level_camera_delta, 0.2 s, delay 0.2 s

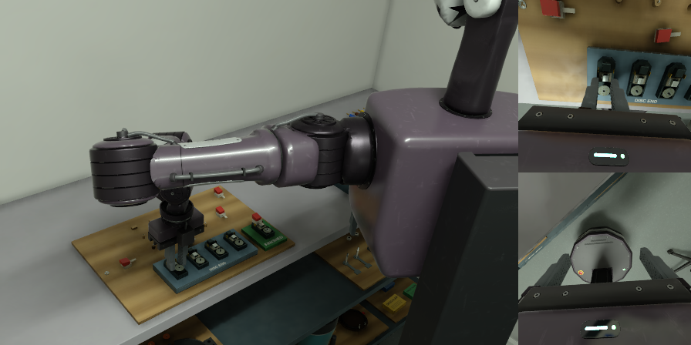R 366 846 1119, 0 100 0, 99 0 15, 110. L -112 835 937, 0 100 0, 77 0 64, 18. Base. Camera 888, 4 53 85, 100 -8 0

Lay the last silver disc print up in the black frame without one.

R500500500 L501504500500500500498 B500500500
